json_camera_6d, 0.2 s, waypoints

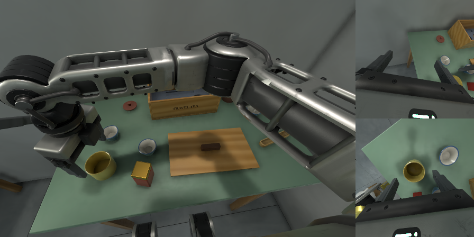R -216 88 352, -9 65 76, 12 -75 65, 89. L -416 -7 348, 18 -14 97, 97 17 -15, 110. Base. Head -9 49. Camera 417, 0 -66 -75
{"right": {"position": [-0.216, 0.088, 0.352], "rotation": [-0.990, -0.144, 0.011, 0.116, -0.748, 0.654], "gripper": 0.089}, "left": {"position": [-0.416, -0.007, 0.348], "rotation": [0.149, -0.975, -0.164, 0.973, 0.174, -0.151], "gripper": 0.110}, "base": [0.000, 0.000, 0.000], "head": [-0.149, 0.851]}

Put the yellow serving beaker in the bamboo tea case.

{"right": {"position": [-0.218, 0.093, 0.354], "rotation": [-0.990, -0.143, 0.009, 0.114, -0.748, 0.654], "gripper": 0.089}, "left": {"position": [-0.416, -0.007, 0.348], "rotation": [0.149, -0.975, -0.164, 0.973, 0.174, -0.151], "gripper": 0.110}, "base": [0.000, 0.000, 0.000], "head": [-0.149, 0.851]}
